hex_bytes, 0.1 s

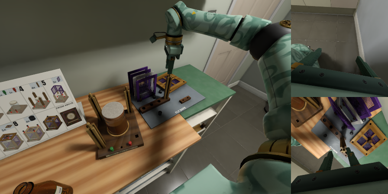R 116 284 492, 0 100 -1, -3 1 100, 43. L -223 883 -388, 32 71 -63, -93 13 -34, 110. Base. Head -27 44. Camera 1351, 0 70 72, 100 0 0

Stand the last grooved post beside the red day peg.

7DA82A81A7F88088119CD800800800800800800000800800800800800
